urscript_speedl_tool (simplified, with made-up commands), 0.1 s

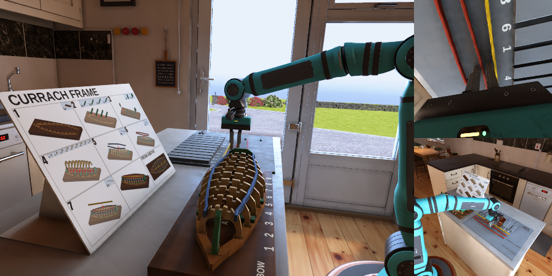R 120 286 1067, 0 100 0, -98 0 18, 15. Camera 309, 1 23 97, 100 -3 0

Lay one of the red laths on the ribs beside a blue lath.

speedl(in_tool([0.000, 0.000, 0.000, 0.00, 0.00, 0.00]), a=5)
rq_move(255)
